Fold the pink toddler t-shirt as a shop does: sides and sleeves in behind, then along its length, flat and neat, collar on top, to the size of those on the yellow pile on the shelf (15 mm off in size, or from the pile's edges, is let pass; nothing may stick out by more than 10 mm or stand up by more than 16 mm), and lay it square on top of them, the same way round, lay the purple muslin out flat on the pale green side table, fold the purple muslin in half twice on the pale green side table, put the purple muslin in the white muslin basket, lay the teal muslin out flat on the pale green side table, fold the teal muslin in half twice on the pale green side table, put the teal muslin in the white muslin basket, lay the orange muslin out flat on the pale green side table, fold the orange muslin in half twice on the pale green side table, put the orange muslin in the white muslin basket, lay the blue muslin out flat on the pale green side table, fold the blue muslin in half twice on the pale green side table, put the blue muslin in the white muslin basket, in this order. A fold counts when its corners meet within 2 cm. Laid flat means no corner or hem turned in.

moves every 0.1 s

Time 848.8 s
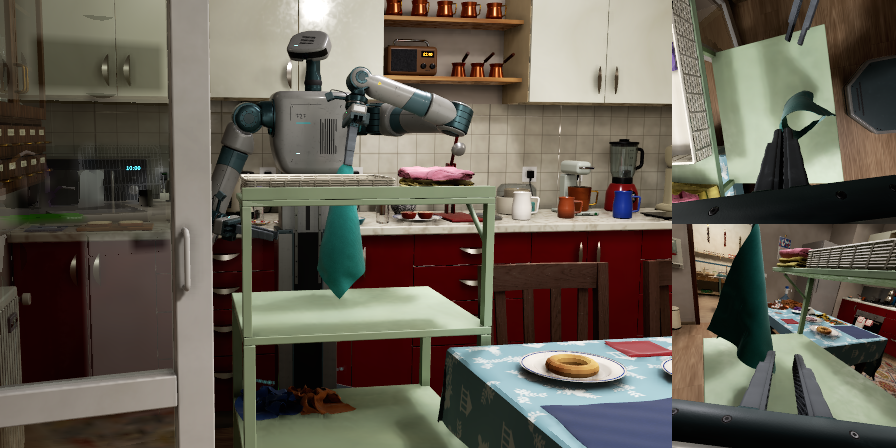C507 R455578817593518469469500405026e383586920 L509524826487596476480521596002e595487862

L501499502
hold
hold
L501499502
hold
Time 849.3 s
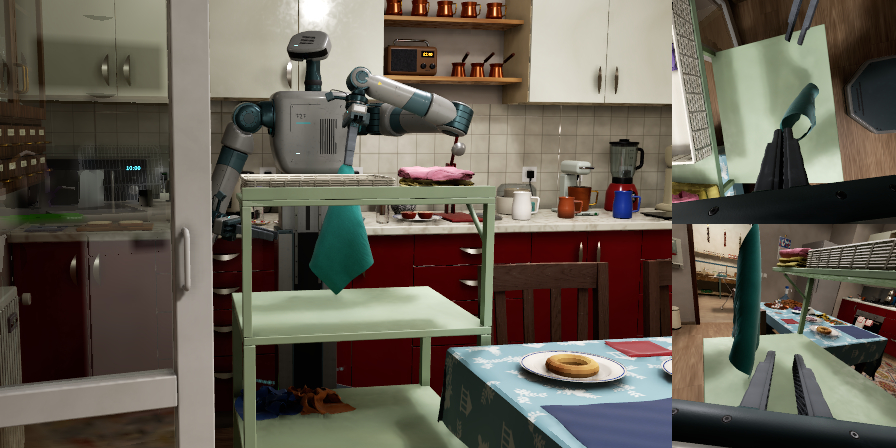C507 R455578817593518469469500405026e383586920 L510524826487596476480521596002e595487862

hold
hold
hold
hold
hold
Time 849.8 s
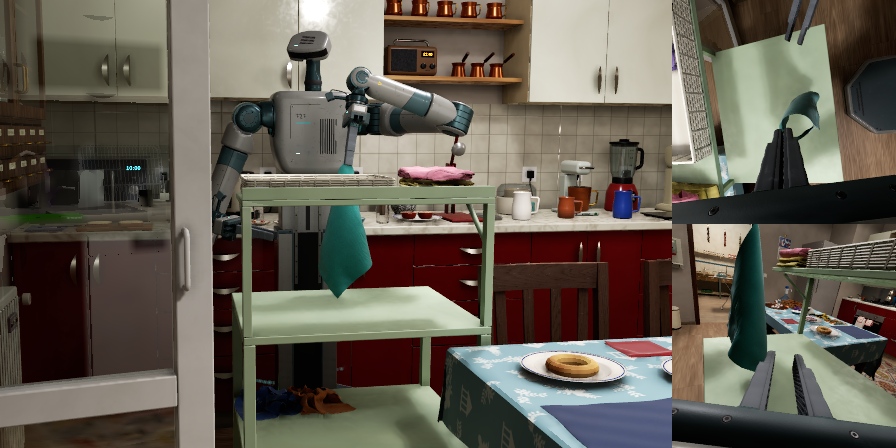C507 R455578817593518469469500405026e383586920 L510524826487596476480521596002e595487862

hold
hold
hold
hold
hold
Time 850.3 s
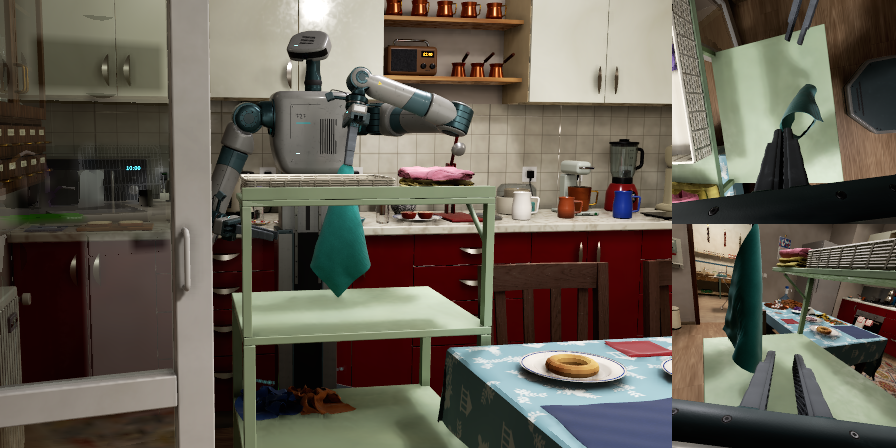C507 R455578817593518469469500405026e383586920 L510524826487596476480521596002e595487862

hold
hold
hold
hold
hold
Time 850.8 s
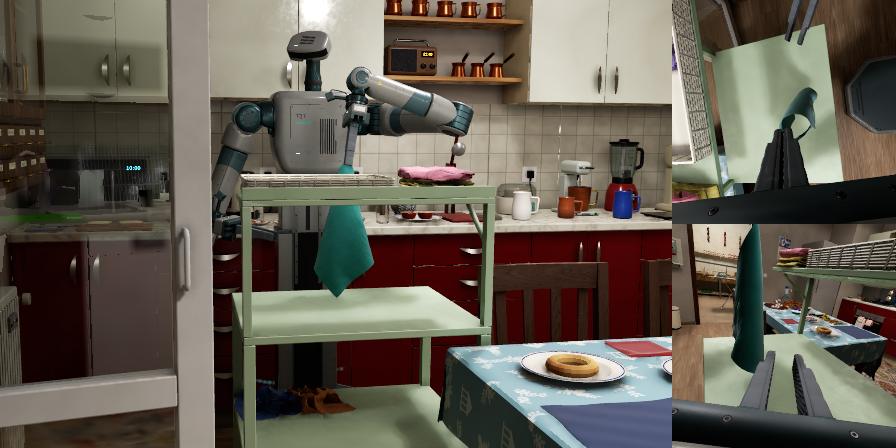C507 R455578817593518469469500405026e383586920 L510524826487596476480521596002e595487862

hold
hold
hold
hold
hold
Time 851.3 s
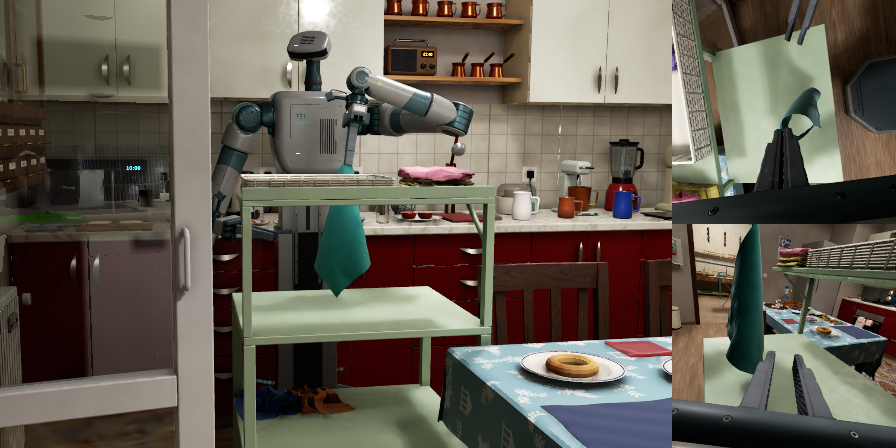C507 R455578817593518469469500405026e383586920 L510524826487596476480521596002e595487862

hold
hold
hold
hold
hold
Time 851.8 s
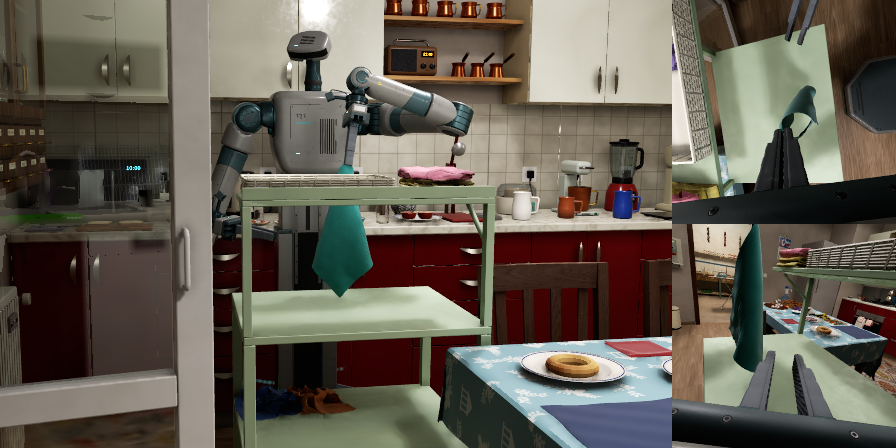C507 R455578817593518469469500405026e383586920 L510524826487596476480521596002e595487862

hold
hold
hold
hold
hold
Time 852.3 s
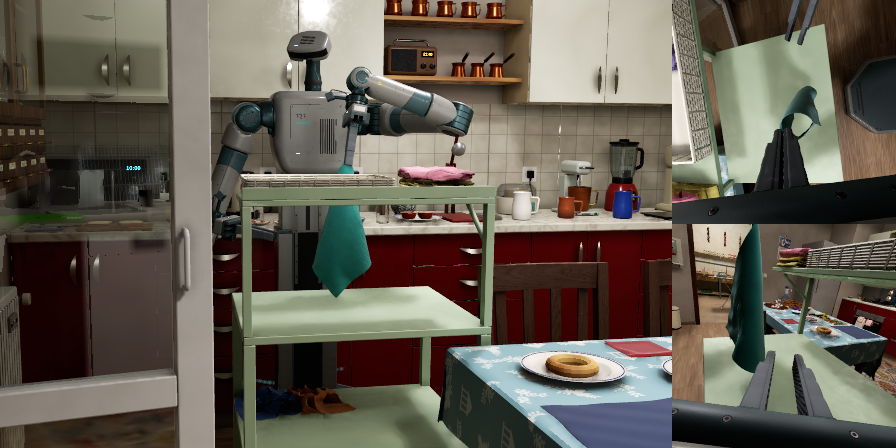C507 R455578817593518469469500405026e383586920 L510524826487596476480521596002e595487862

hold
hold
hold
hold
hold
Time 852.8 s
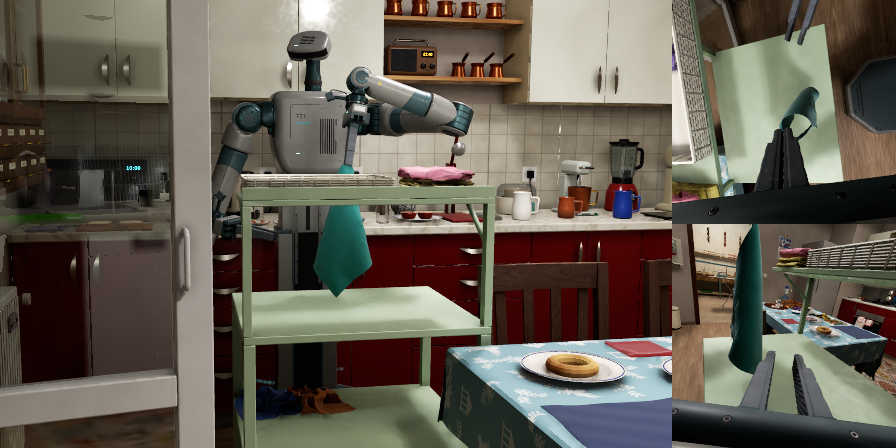C507 R455578817593518469469500405026e383586920 L510524826487596476480521596002e595487862

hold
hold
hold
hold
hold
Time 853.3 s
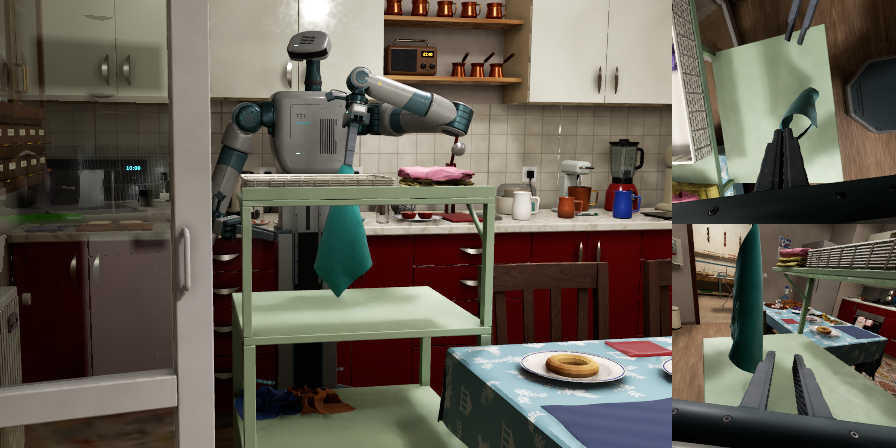C507 R455578817593518469469500405026e383586920 L510524826487596476480521596002e595487862

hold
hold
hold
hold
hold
